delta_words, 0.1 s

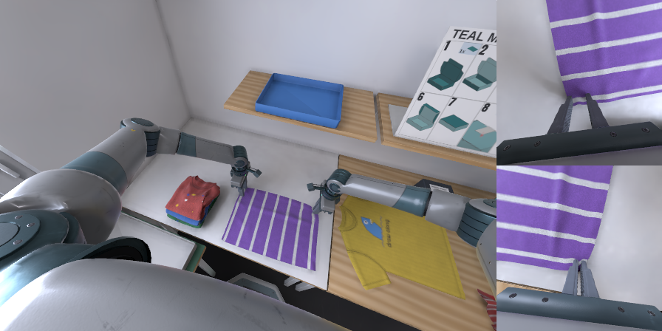R 317 804 355, -3 100 2, 28 0 96, 7. L -26 803 462, 5 100 -2, -32 0 -95, 33. Base. Head 18 52. Camera 1599, 0 79 61, 100 0 0

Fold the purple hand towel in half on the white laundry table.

R down 4 near 2 tipaway 0 open 1 L left 1 down 3 near 2 close 6 B500500500
